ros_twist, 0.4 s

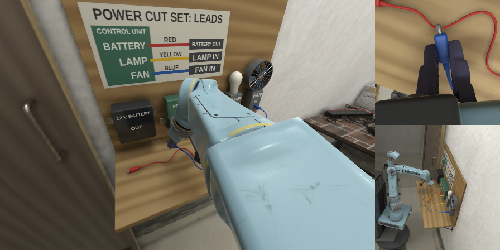R 373 238 971, 29 38 -88, 80 -60 0, 12. Base. Head 1 32. Camera 30 186 1258, 85 1 -53, 1 -100 0

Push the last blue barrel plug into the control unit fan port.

twist: {linear: {x: 0.098, y: -0.031, z: 0.028}, angular: {x: 0.00, y: 0.00, z: -0.95}}
gripper: {position: 0.000}
cmd_vel: {linear: {x: 0.000, y: 0.000}, angular: {z: 0.000}}
head: {pan: 0.00, tilt: 0.00}
